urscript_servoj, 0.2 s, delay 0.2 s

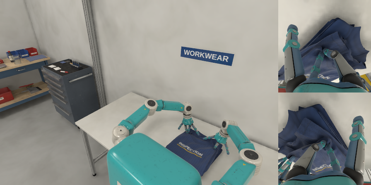R joints 90 31 -78 56 105 -80 -146, 583 -94 91, -5 22 -97, -99 -14 2, 0, tips 0 -4 125, 86 0 116, 0 9 126, -87 0 116. L joints 96 33 -94 54 -61 74 37, 591 126 85, -6 -20 -98, 100 4 -7, 0, tips 0 3 124, 84 0 118, 0 -8 127, -85 0 117. Torso joints 376. Base. Camera -379 -365 1014, 60 64 -48, 71 -70 -4
servoj([1.5749, 0.5359, -1.3562, 0.9829, 1.8375, -1.3922, -2.5437]) # right
rq_move(255) # right
set_thumb([0.000, -0.004, 0.125]) # right
set_index([0.086, 0.000, 0.116]) # right
set_middle([0.000, 0.009, 0.126]) # right
set_ring([-0.087, 0.000, 0.116]) # right
servoj([1.6735, 0.5729, -1.6344, 0.9411, -1.0600, 1.3001, 0.6540]) # left
rq_move(255) # left
set_thumb([0.000, 0.003, 0.124]) # left
set_index([0.084, 0.000, 0.118]) # left
set_middle([0.000, -0.008, 0.127]) # left
set_ring([-0.085, 0.000, 0.117]) # left
set_torso([0.376])
set_base([0.000, 0.000, 0.0000])

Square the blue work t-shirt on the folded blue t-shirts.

servoj([1.5822, 0.5440, -1.3509, 0.9927, 1.8395, -1.4014, -2.5374]) # right
rq_move(254) # right
set_thumb([0.000, 0.025, 0.103]) # right
set_index([0.083, 0.000, 0.119]) # right
set_middle([0.000, -0.029, 0.093]) # right
set_ring([-0.086, 0.000, 0.117]) # right
servoj([1.6837, 0.5785, -1.6314, 0.9462, -1.0571, 1.3096, 0.6581]) # left
rq_move(254) # left
set_thumb([0.000, -0.023, 0.104]) # left
set_index([0.079, 0.000, 0.120]) # left
set_middle([0.000, 0.034, 0.093]) # left
set_ring([-0.079, 0.000, 0.121]) # left
